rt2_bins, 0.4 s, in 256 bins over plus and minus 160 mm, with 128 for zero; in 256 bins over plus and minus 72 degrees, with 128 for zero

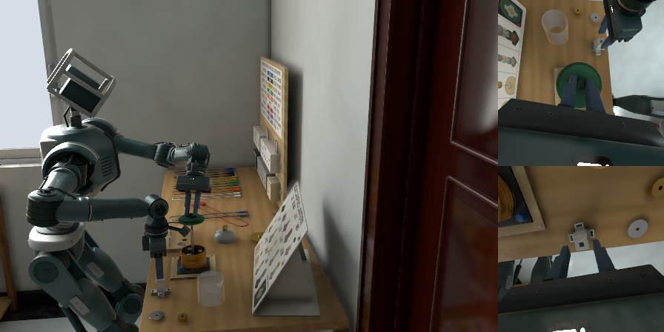R 321 -418 78, 0 0 -100, 7 -100 0, 41. L 422 -267 201, -14 -54 -83, -96 26 -1, 17. Base. Camera 440 -1783 805, 11 95 -29, 99 -12 -1

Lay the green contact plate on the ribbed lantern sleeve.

0 128 128 128 128 128 128 161 128 128 110 128 128 129 232 128 128 128
